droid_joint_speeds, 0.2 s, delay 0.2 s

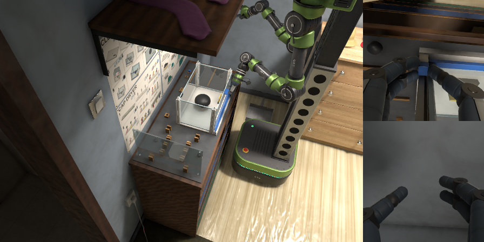R joints 28 -14 132 12 -71 -24, 534 -381 1127, 99 -11 -3, 5 13 99, 46, tips 0 -32 145, 12 31 147, -12 31 146. L joints -34 -18 114 -41 -106 -59, 352 145 859, 24 0 -97, 0 100 0, 10, tips 0 14 145, 12 -13 146, -12 -13 147. Torso joints 706. Base. Camera 175 1486 2105, 24 -60 -76, -93 -36 0

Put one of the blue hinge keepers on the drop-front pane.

[0.00, 0.00, 0.00, 0.00, 0.00, 0.00, 0.64, 0.000, 0.000, 0.000, 0.000, 0.000, 0.000, 0.000, 0.000, 0.000, 0.00, 0.00, 0.00, 0.00, 0.00, 0.00, 0.87, 0.000, 0.018, 0.002, 0.000, -0.018, 0.002, 0.000, -0.018, -0.003, 0.000, 0.000, 0.000, 0.00]
